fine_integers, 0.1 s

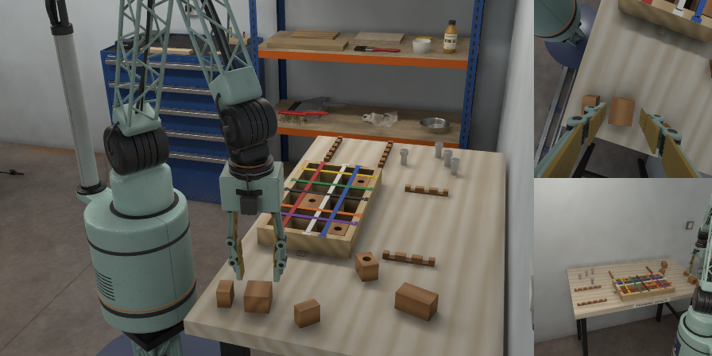R -45 -551 934, 3 1 -100, 60 -80 1, 69. Base. Camera -787 -1360 1682, 62 65 -44, 71 -71 -4
-4464,-55089,93386,-29804,-9893,-444,6882,0,0,0

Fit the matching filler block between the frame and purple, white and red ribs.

-4998,-55251,92480,-29808,-9891,-33,6882,-4,3,-3
